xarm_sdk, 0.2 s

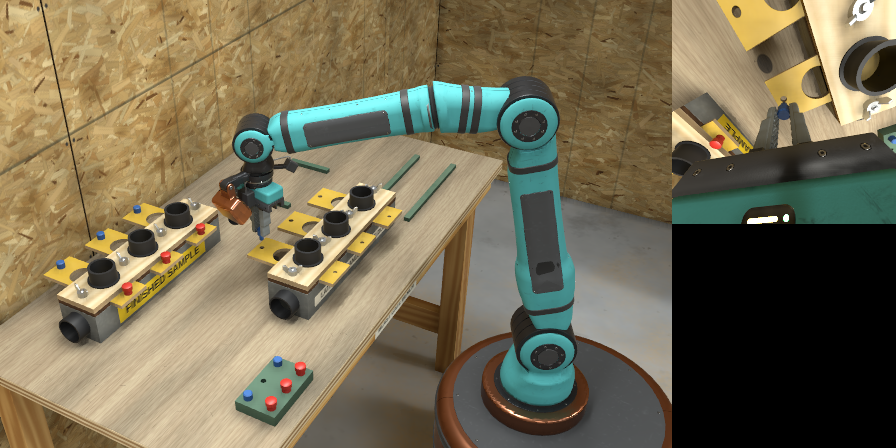R 672 246 132, 0 0 -100, -95 30 0, 17. Base. Camera -120 1549 1157, 35 -75 -56, -91 -42 -1
arm.set_servo_cartesian([671.8, 246.4, 131.9, 180.0, 0.1, -107.6])
arm.set_gripper_position(128)
base.move(0.0, 0.0, 0.0)

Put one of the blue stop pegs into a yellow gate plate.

arm.set_servo_cartesian([672.2, 246.6, 128.5, 179.9, 0.2, -107.6])
arm.set_gripper_position(3)
